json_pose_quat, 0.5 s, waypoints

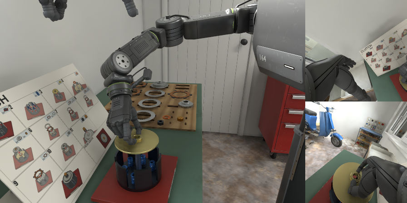R 502 88 126, -36 10 -93, 26 96 0, 12, tips 15 23 91, 14 57 92, 5 38 52, -9 36 47, -18 35 43. L 539 224 420, 0 0 -100, -100 0 0, 81, tips 13 10 103, 18 -89 104, 3 -90 105, -11 -90 102, -24 -88 86. Base. Camera 477 526 410, -4 -92 -38, -100 5 -3
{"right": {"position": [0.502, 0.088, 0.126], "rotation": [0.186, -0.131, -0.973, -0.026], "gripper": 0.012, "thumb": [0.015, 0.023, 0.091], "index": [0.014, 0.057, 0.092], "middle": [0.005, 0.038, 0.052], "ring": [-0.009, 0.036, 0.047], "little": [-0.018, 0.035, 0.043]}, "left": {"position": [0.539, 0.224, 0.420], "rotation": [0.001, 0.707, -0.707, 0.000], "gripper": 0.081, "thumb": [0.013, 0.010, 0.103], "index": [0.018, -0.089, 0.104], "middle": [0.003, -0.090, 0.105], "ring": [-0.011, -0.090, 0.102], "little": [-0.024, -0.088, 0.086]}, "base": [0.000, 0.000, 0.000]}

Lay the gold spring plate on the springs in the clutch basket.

{"right": {"position": [0.503, 0.087, 0.072], "rotation": [0.187, -0.131, -0.973, -0.026], "gripper": 0.000, "thumb": [0.016, 0.036, 0.085], "index": [0.017, 0.044, 0.086]}, "left": {"rotation": [0.000, 0.707, -0.707, -0.001]}}
